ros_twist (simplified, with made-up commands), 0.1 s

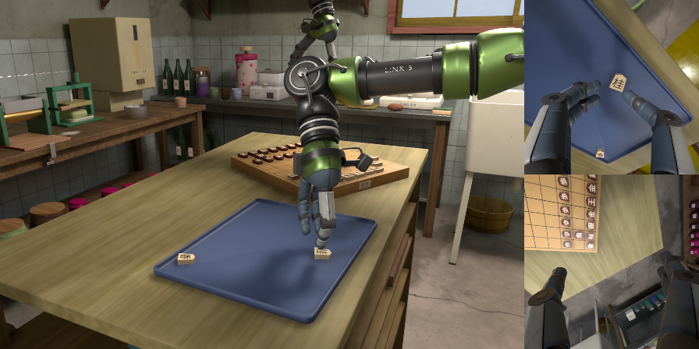R 745 -199 250, 26 0 -96, 96 -11 26, 126, tips 0 -75 146, 12 74 147, -12 74 147. L 395 359 44, 3 0 -100, -73 69 -2, 30, tips 0 24 145, 12 -23 146, -12 -23 146. Base. Camera 81 911 349, 58 -75 -31, -79 -61 -1

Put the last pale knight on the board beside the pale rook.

right_twist: {linear: {x: 0.000, y: 0.000, z: 0.000}, angular: {x: 0.00, y: 0.00, z: 0.00}}
right_gripper: {position: 0.126}
right_thumb: {thumb_x: 0.000, thumb_y: 0.000, thumb_z: 0.000}
right_index: {index_x: 0.000, index_y: 0.000, index_z: 0.000}
right_middle: {middle_x: 0.000, middle_y: 0.000, middle_z: 0.000}
left_twist: {linear: {x: -0.013, y: 0.021, z: -0.002}, angular: {x: -0.04, y: -0.01, z: 0.17}}
left_gripper: {position: 0.030}
left_thumb: {thumb_x: 0.000, thumb_y: 0.000, thumb_z: 0.000}
left_index: {index_x: 0.000, index_y: 0.000, index_z: 0.000}
left_middle: {middle_x: 0.000, middle_y: 0.000, middle_z: 0.000}
cmd_vel: {linear: {x: 0.000, y: 0.000}, angular: {z: 0.00}}
